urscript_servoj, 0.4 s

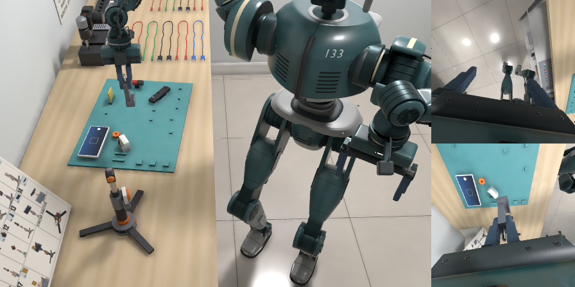R joints -1 146 -48 115 -10 39 98, 295 -497 260, 21 15 -97, -60 80 -1, 13. L joints 129 57 -107 112 -65 98 -127, 387 253 372, 0 0 -100, 0 -100 0, 110. Torso joints 394. Base. Camera 1003 269 1025, -59 -37 -71, -53 85 0
servoj([-0.0130, 2.5558, -0.8395, 2.0011, -0.1788, 0.6753, 1.7056]) # right
rq_move(224) # right
servoj([2.2590, 0.9990, -1.8665, 1.9545, -1.1272, 1.7083, -2.2094]) # left
rq_move(0) # left
set_torso([0.394])
set_base([0.000, 0.000, 0.0000])

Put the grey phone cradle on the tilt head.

servoj([-0.1426, 2.4428, -0.3655, 1.7983, -0.4323, 0.8567, 2.1320]) # right
rq_move(254) # right
servoj([2.2582, 0.9998, -1.8669, 1.9548, -1.1276, 1.7073, -2.2099]) # left
set_base([0.000, 0.000, -0.0001])
